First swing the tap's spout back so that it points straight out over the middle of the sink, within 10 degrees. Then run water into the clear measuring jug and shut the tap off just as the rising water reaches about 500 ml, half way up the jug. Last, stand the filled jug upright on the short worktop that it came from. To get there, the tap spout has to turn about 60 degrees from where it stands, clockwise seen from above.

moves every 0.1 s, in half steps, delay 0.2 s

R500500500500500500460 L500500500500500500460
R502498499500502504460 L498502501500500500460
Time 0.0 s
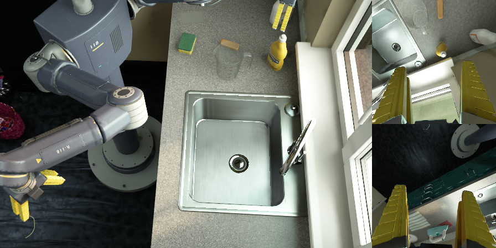C564 R393789331500600500563500578110e458751383 L589795503500600500536500593110e509726473

R504494498498504512460 L498506501497502499460
R509486496496508526460 L497514503495506498500
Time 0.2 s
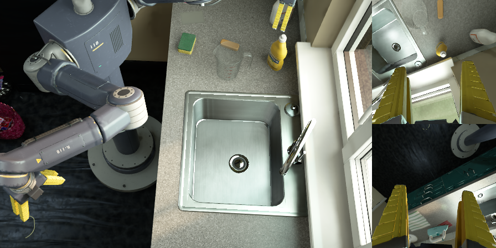C564 R393789331500600500563500578110e458751383 L589795503500600500536500593110e509726473

R515476494496512541460 L493524505489508496500
R523468492493518555500 L488534507486512493460
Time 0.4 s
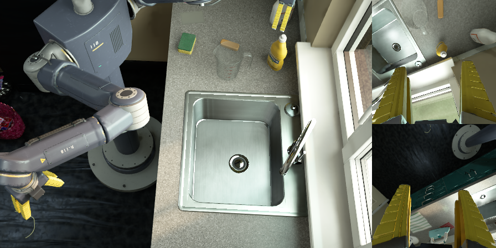C564 R394788330494600499564504576093e460753384 L589796504500600499537501593106e509726473

R527464493492522567500 L484542509482516493460
R533462495490522572500 L483546512479518492460e504476533
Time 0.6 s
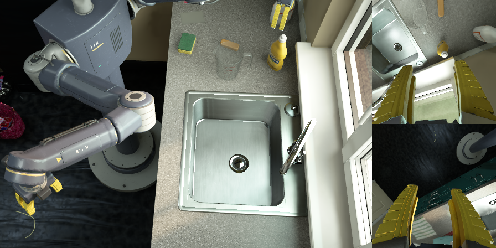C564 R395785330478598498566516573066e464760385 L588799504502600495540504591083e509725473

R536460498491522574500 L484552513479518492466e509472546
R539460500491524574500 L482554514477520492500e516474552
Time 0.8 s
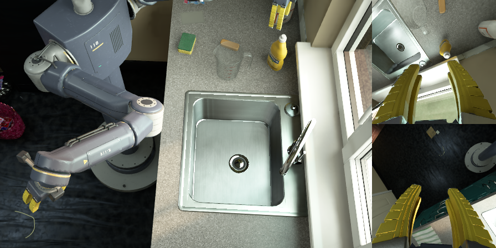C564 R398781329455589498566535567059e469772387 L586803505504599488546509588056e509723475

R543462503489524576500 L481554512476520491500e520476557
R548464510489524576500 L481554512476520491500e523478564
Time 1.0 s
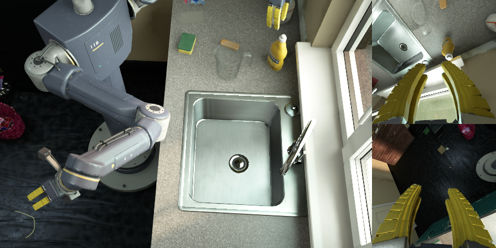C564 R402777329433575499559553560059e472785388 L585809507506598480552514584030e510720479

R552464515489524576500 L480554513478520490500e528480571
R557466517491524574500 L480552513478520490500
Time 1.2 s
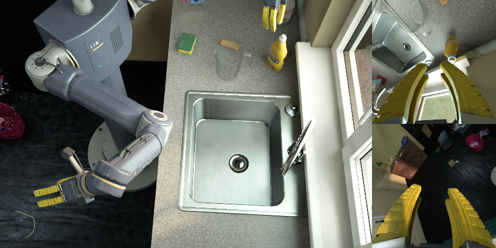C564 R407773329416554503547570553059e473796388 L583815508507595471559519578029e512718485

R563468521491524574500 L480552513476520491500
R567470523489526575500 L480554513477520492500
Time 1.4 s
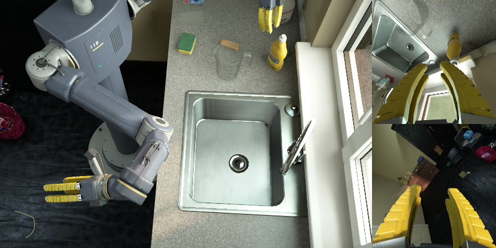C564 R413770331405531509531582547059e473807389 L581820509508592463565523572029e515716492

R572470525489528575500 L480554515477520492500
R578474525489528575500 L481554512476520491500e546510606
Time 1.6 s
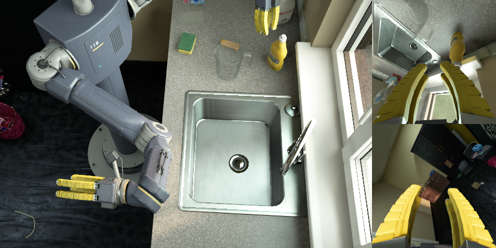C564 R419766333402506516513590542059e471817388 L578826510508589454571527565029e519715501

R584476527489528575500 L481552512478520490500e546518611
R591480528486530574500 L483550512478520490500
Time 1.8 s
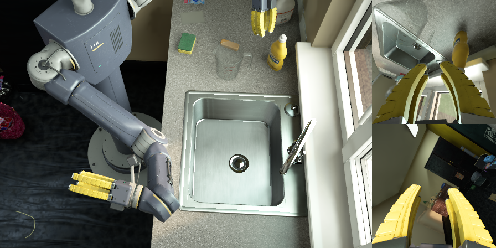C564 R427764335405482526493592538059e468826387 L577831512507584447576530557029e524716510

R596484526485532572500 L485548506476520491500
R603490525483534573500e443548459 L487546506477518492500
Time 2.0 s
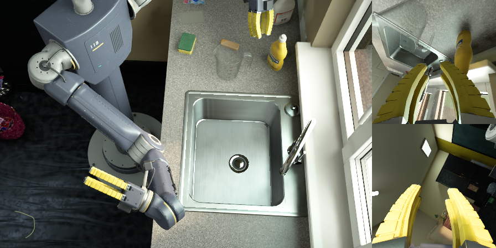C564 R436761339416459535472589536059e464833385 L575837513506580440581531549029e529717522

R609494525483534573500 L490542507479518492500
R614502522481536571500 L491536504482518493500
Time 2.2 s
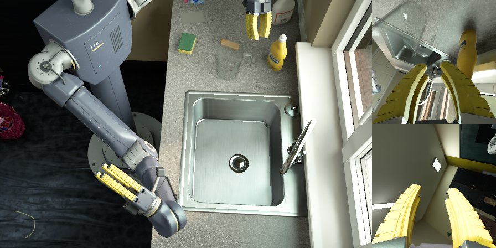C564 R447760341432442546454582536059e458839381 L573842513504574433586532540029e533721533

R618508521479538568500 L493534503482518493500
R624516520477538569500 L496532502482516493500
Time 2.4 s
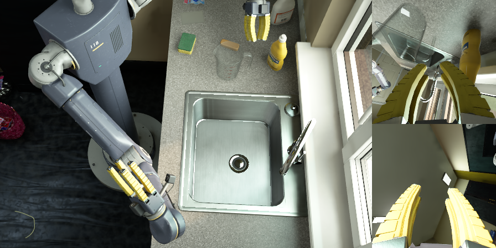C564 R458760343454431556439570537059e453843378 L572846514501569427589533532029e537726542

R628522519477538569500e448508459 L498530501482516493500
R628530519475540568500e454504465 L499528498483516492500
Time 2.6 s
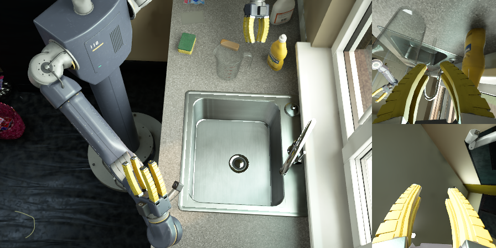C564 R470761346479427565429557540059e446846373 L572849514498564423592532524029e541731549

R628538519474540566500 L500528496483516492500e525552533
R625546518475540563500 L500526496482516493500e533554490
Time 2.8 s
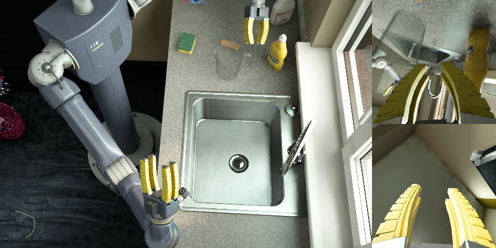C564 R484763348504431572422543546059e441847368 L571852514495558419594531517029e543736556

R625552518474540561500 L502526495482516495500e541556454
R621558517474538561500 L504526494482516495500e541558439
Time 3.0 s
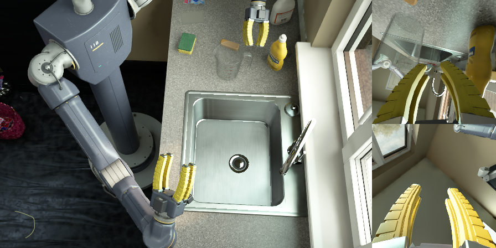C564 R497768350529441576420529553059e437847365 L571855514492554416595529509029e546741560

R619560518475538559500 L502526495482516493500e538562438
R617564519474540557500 L500524496483516492500e533560444
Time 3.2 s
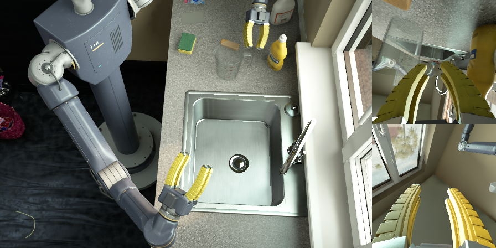C564 R510774352549456575423517561059e434847363 L572858513488548413596528502029e550747556

R615566520474540555500 L502520495486514493500e525554452
R610568518474538555500 L500514496489510496500e518542466
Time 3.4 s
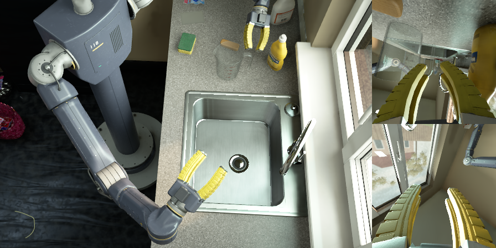C564 R522780354566474571428507569059e433846362 L572860513484543411597525494029e554753549

R608568519475538552500 L501510497493506499500e511528480
R607572521475540552500 Le505516491
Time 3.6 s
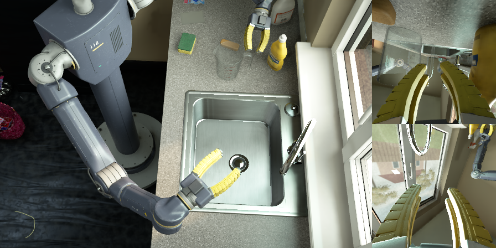C564 R534788356578494563437501578059e433844361 L572862512480540410597523489029e556759544

R604572525475540552500 L500502500497500499500
R595568522475538548500
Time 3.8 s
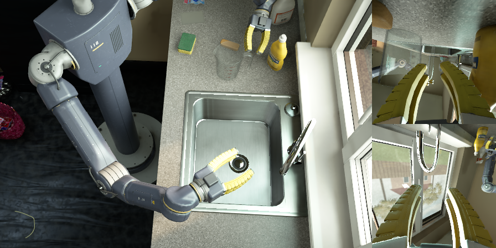C564 R545795358584514552448497585059e435841360 L572863512478538410597522486029e558762541

R584560518477534543500
R563546514483526531500
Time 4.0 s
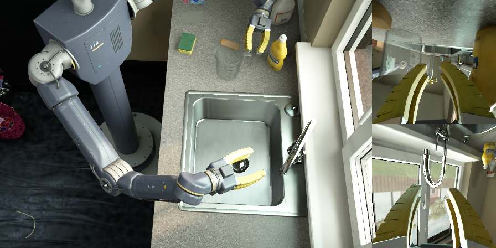C564 R556803361586533539460496592059e439837361 L572863512479537410597521486029e558763541

R541528509487518521500
R521514504492512512500
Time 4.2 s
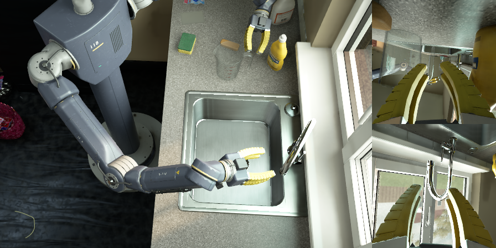C564 R564809363584547527471498596059e444831362 L572863512479537410597521486029e558763542

hold
hold
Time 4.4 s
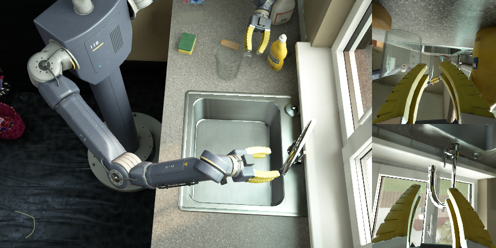C564 R567812363582553521476499597059e447828364 L572863512479537410597521486029e558763542

hold
R501500502
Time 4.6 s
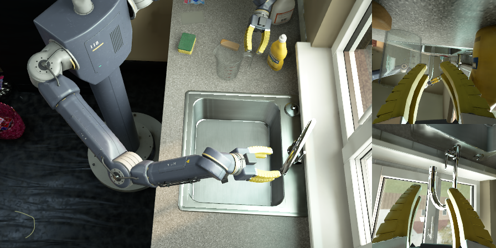C564 R568812363582554519478500597059e448827364 L572863512479537410597521486029e558763542

R510506502 L497504493
R521514504 L495506483500498500500e502504475
R541528504 L492508471502496499500e503506457
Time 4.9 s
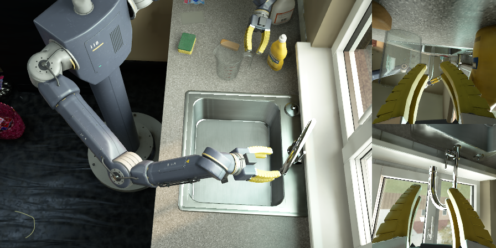C564 R568812363582554519478500597059e448827364 L572863512479537410597522486029e558763542

R555538507 L489508464502496499500e501506447
R563542510 L490506461e501506447
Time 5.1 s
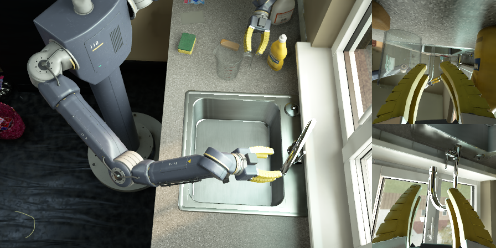C564 R570814364582554519478500597059e450827366 L572864510479537409597522487029e558763540

R563540510500500500485 L490504463e501506452
R549532507 L494500470e499504461
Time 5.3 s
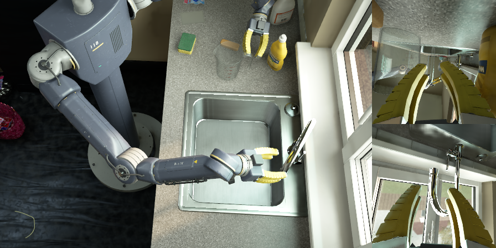C564 R575817364582555519477500597059e453827369 L570865507481538409597521489029e558764534

R532522504 L494500476e498502470
hold
